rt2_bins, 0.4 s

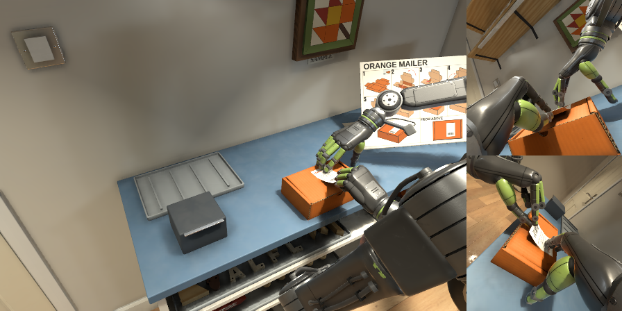R 468 -59 60, 7 21 -98, -3 98 21, 96, tips 15 -12 123, 21 106 124, 4 107 125, -13 107 122, -28 104 102. L 400 6 90, 87 4 -50, -49 -17 -86, 0, tips 16 -34 124, 18 -44 123, 6 -45 63, -10 -43 56, -22 -42 51. Base. Camera -57 514 620, 75 -33 -58, -42 -91 -4

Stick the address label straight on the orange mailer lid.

0 128 128 127 128 123 128 0 128 128 128 129 128 128 128 128 129 128 128 128 128 128 128 128 129 128 129 128 123 255 128 128 128 128 128 128 128 128 128 128 128 128 128 128 128 128 128 128
